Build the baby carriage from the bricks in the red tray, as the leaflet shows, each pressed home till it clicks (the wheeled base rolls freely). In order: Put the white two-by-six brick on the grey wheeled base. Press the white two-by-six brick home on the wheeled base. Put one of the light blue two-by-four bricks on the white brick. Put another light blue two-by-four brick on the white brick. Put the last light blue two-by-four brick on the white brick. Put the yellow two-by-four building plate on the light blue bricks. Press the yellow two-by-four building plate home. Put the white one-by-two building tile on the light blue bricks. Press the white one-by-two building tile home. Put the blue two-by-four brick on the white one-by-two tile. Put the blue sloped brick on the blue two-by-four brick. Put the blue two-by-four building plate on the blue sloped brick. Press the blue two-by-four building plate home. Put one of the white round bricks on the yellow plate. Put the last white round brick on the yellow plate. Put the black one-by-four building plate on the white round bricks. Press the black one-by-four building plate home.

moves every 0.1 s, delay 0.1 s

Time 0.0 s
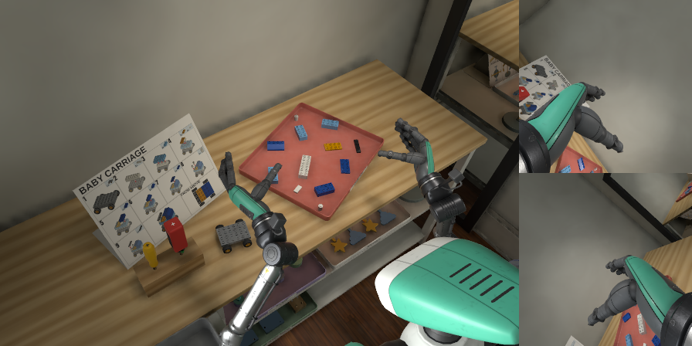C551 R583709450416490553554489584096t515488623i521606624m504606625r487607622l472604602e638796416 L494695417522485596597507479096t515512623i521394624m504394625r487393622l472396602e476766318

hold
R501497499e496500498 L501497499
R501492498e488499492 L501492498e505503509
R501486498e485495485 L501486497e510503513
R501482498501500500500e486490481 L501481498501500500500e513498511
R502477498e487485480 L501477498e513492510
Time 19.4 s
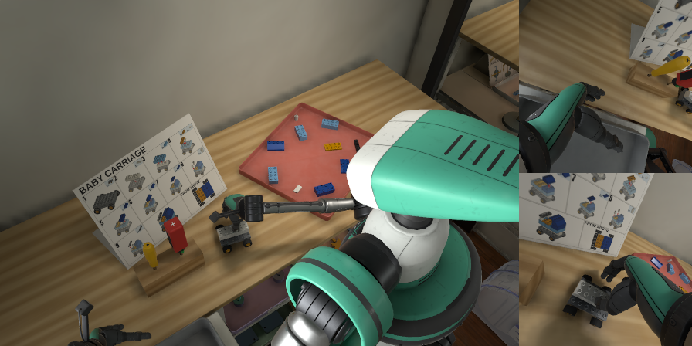C551 R476790439489599495466500594040t515520624i523574625m507574625r490540563l479540558e574753431 L421770347567564538574442466096t515512623i521394624m504394625r487393622l472396602e485740295

Rr500500502l500500501
Rr500500502
hold
hold
R500504500
R500507501501500500500
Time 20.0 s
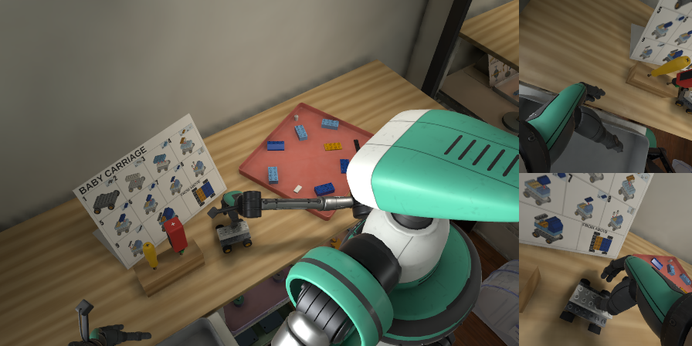C551 R475789441489599495467501594040t515520624i523574625m507574625r490540566l478539560e573752432 L421770347567564538574442466096t515512623i521394624m504394625r487393622l472396602e485740295

R500509500
R501510500e501500502
R501514500
R502518501
R502521501
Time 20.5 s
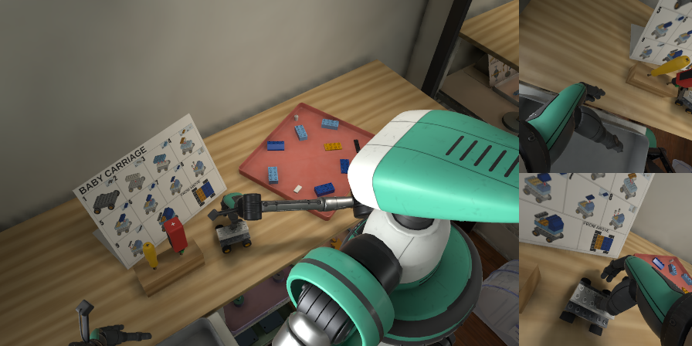C551 R474792441488599496466500594039t516520624i523574625m507574625r490540566l478539560e573752432 L421770347567564538574442466096t515512623i521394624m504394625r487393622l472396602e485740295

R502522502
hold
Rt498498502
R503514502t498497502
R503508502t497497502
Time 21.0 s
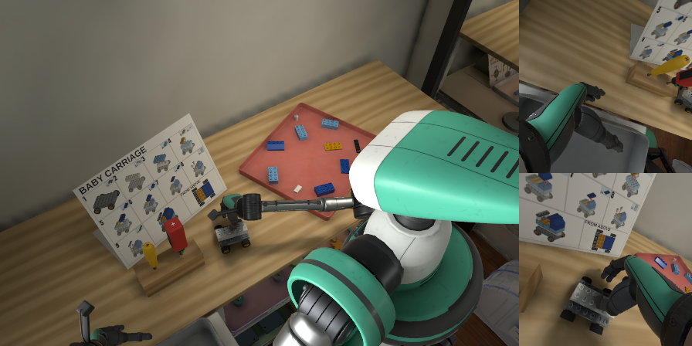C551 R474792441488599494466501594038t516521623i523574625m507574625r490540566l478539560e573752432 L421770346567564538574443466096t515512623i521394624m504394625r487393622l472396602e486740295

R502502502t497496502
R502497501
R501491500t499496501
R501487499
R501491499t501500499
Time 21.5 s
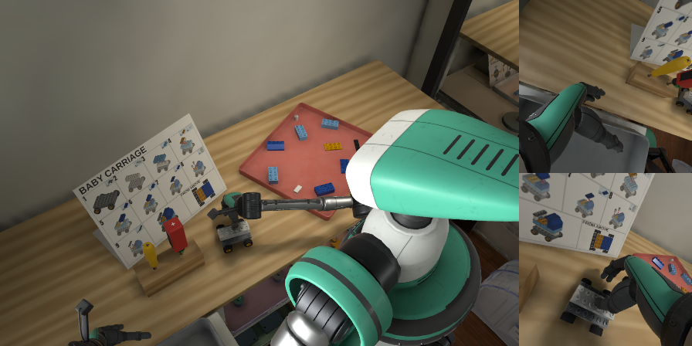C551 R475791442489599495467501594041t513518626i523574625m507574625r490540566l478539560e573752432 L420771347567564538574442466096t515512623i521394624m504394625r487393622l472396602e485740295

R500497500t502502499
hold
hold
R508496512501501502500t500498499i500503500m500503500
R517493526503501505500t500492499i500509500m500508500
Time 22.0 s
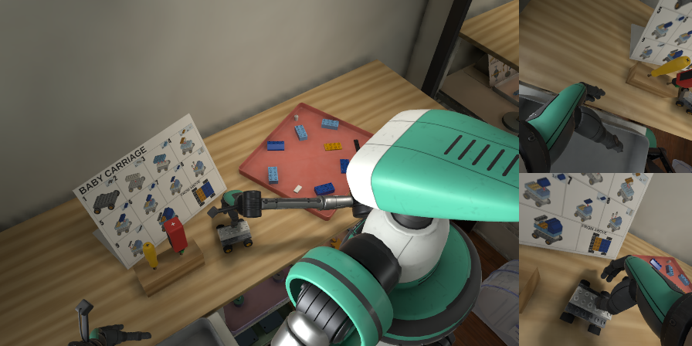C551 R475788441489599496467500594040t515519625i523574625m507574625r490540566l478539560e573752432 L421770347567564538574442466096t515512623i521394624m504394625r487393622l472396602e485740295

R524494538506502508500t500486500i500514500m500513500e535506522
R528497545508503510500t500483500i500517500m500516500e541505524
R531498550509503509500t500487500m500513500e544502523
R533499553510503507500i500507500e543498521
R533499555509503504500e538494520
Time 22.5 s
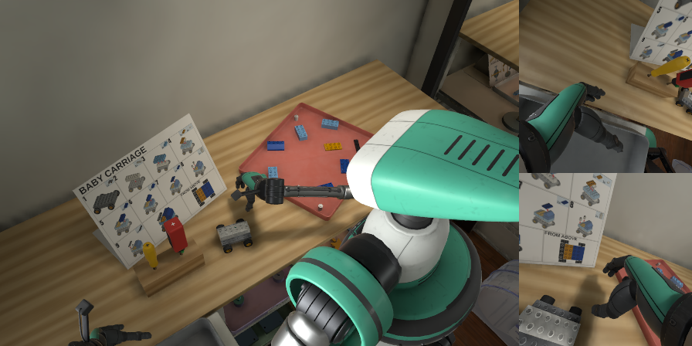C551 R487786462475597508471485595075t515503624i523592625m507592625r490540566l478539560e591754443 L421770347567564538574442466096t515512623i521394624m504394625r487393622l472396602e485740295

R533500555507503501500e532492519
R532500555505503499500e528490518
R532501555504503498500e525488517
R532501556503503498500e523486516
R532501556503503498500e521486515
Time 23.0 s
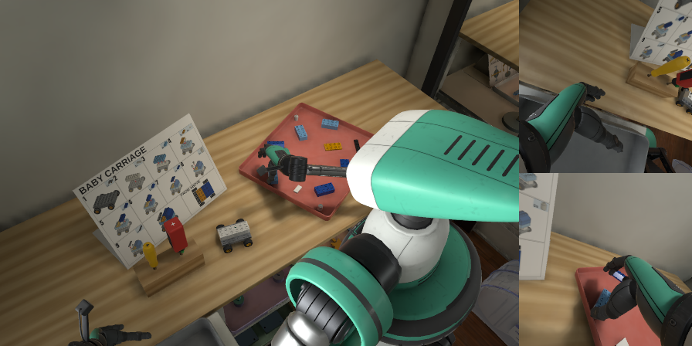C551 R505786492474594521477473593080t515500624i524594625m507594625r490540566l478539560e609750453 L421770347567564538574442466096t515512623i521394624m504394625r487393622l472396602e485740295

R532501555502503498500e519485514
R532503555500502498500e516485513
R532503557497501498500e514483514
R532505557493500499500e510482515
R531506554488499500500e506480515
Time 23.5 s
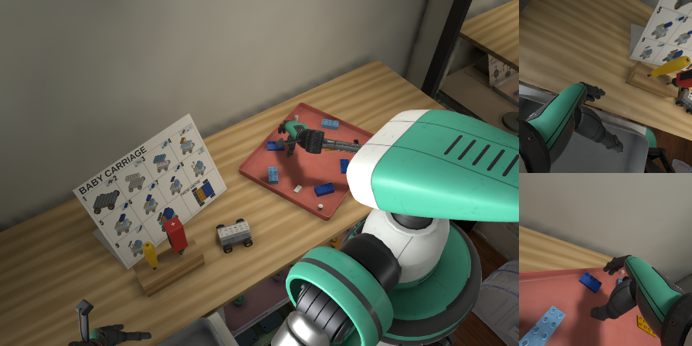C551 R522787523479595522479473594080t515500624i524594625m507594625r490540566l478539560e619741460 L421770347567564538574442466096t515512623i521394624m504394625r487393622l472396602e485740295

R529507551485498502500
R524509543484497504500
R519511534486497504500
R512513522491498503500
R506514512
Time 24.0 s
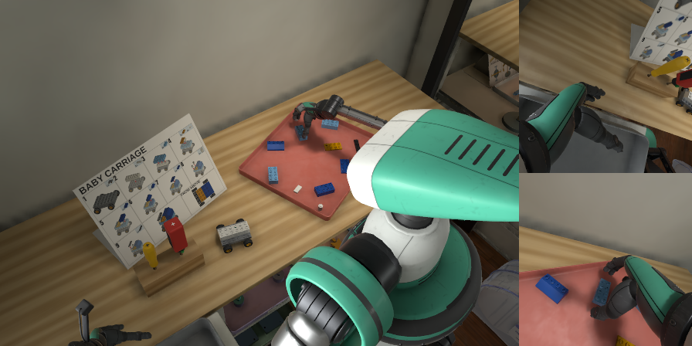C551 R537792547475597497476497597080t515500624i523594625m507594625r490540566l478539560e617732468 L421770347567564538574442466096t515512623i521394624m504394625r487393622l472396602e486740295

R503510505499500500500
hold
hold
hold
hold
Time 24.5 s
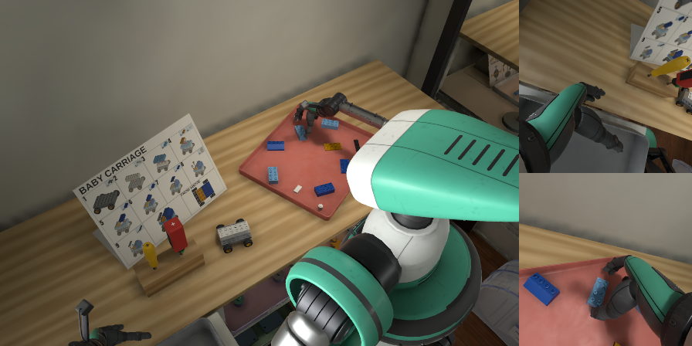C551 R538796550473596493476500597080t515500624i523594625m507594625r490540566l478539560e614732468 L421770347567564538574442466096t515512623i521394624m504394625r487393622l472396602e486740295

R499508500t500507500i500494500m500495500
R498515500
R498515499500499500500i500494500m500495500
R500511499t500506500i500494500m500495500
R501506500t500506500i500494500m500495500
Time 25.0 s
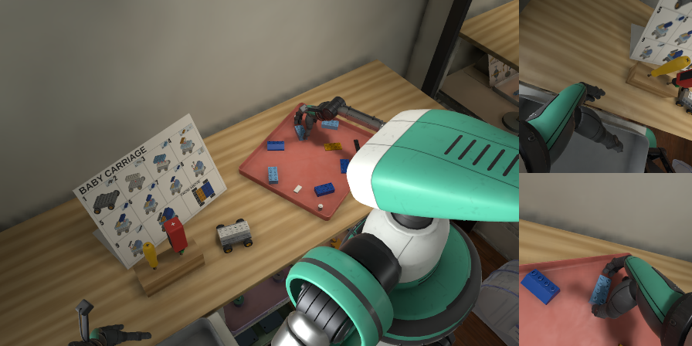C551 R538801550474596493475500597069t515506624i523589625m507590625r490540566l478539560e611734468 L421770347567564538574442466096t515512623i521394624m504394625r487393622l472396602e485740295

R500503500i500494500m500495500
R500501500t500500501i500499500m500495500
R500502500m500495500
Rt501517499i500492500m500493499r500500499l501500499
Rt502535493i499484498m499487497r500500497l501500497
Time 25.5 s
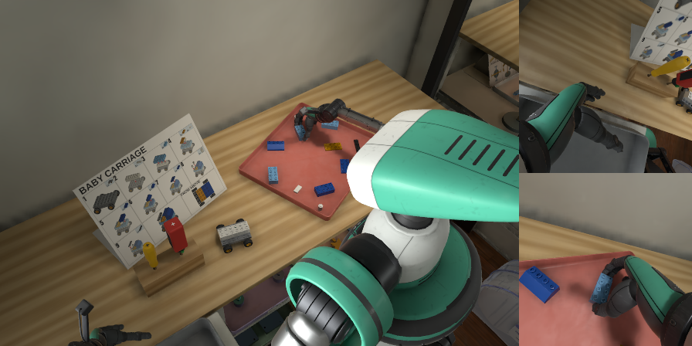C551 R538803550474596493475500597062t515507625i524585625m507584625r490540566l478539560e611734467 L421770347567564538574442466096t515512623i521394624m504394625r487393622l472396602e485740295

Rt504548486i498478497m499481495
Ri498478497m499480495r500500497
Ri498475496m499478494r500500497l501500497
hold
R500500500r500500497
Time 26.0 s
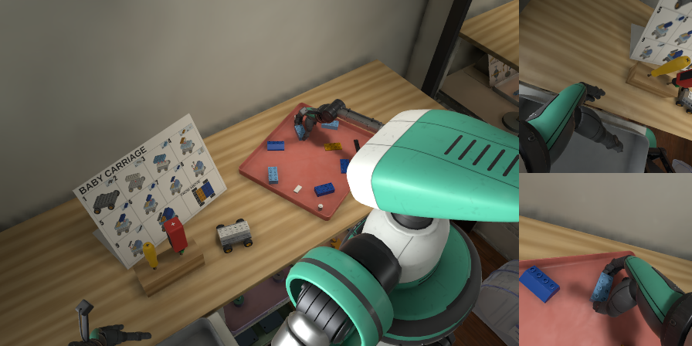C551 R538803550474596493475500597057t515512625i523584625m506584625r490540562l479539556e610734467 L421770347567564538574442466096t515512623i521394624m504394625r487393622l472396602e485740295

Rr500501497l500500498
R500498499
R498489496r500501498l500500498
R495480492501501500500
R490476481506502499500
